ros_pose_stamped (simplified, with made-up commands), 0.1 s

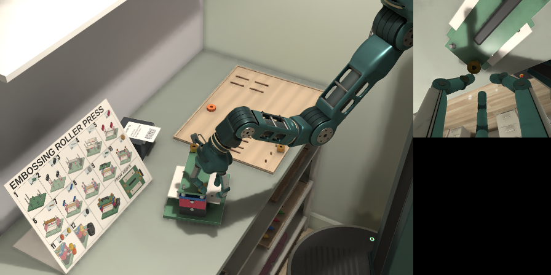R 539 274 144, 0 0 -100, -98 -19 0, 34, tips 0 -25 153, 22 13 152, -22 13 152. Base. Camera 452 1415 1303, 7 -76 -65, -99 -10 1
pose: {position: {x: 0.5386, y: 0.2739, z: 0.1439}, orientation: {x: 0.772, y: -0.635, z: 0.000, w: 0.002}}
gripper: {position: 0.0343}
thumb: {thumb_x: 0.0000, thumb_y: -0.0251, thumb_z: 0.1526}
index: {index_x: 0.0223, index_y: 0.0129, index_z: 0.1524}
middle: {middle_x: -0.0220, middle_y: 0.0127, middle_z: 0.1520}
base: {forward: 0.0000, left: 0.0000, turn_left: 0.000}

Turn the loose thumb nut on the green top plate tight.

pose: {position: {x: 0.5590, y: 0.2638, z: 0.1419}, orientation: {x: 0.772, y: -0.635, z: -0.001, w: 0.001}}
gripper: {position: 0.0349}
thumb: {thumb_x: 0.0000, thumb_y: -0.0251, thumb_z: 0.1522}
index: {index_x: 0.0219, index_y: 0.0123, index_z: 0.1523}
middle: {middle_x: -0.0214, middle_y: 0.0126, middle_z: 0.1520}
base: {forward: 0.0001, left: 0.0000, turn_left: -0.001}
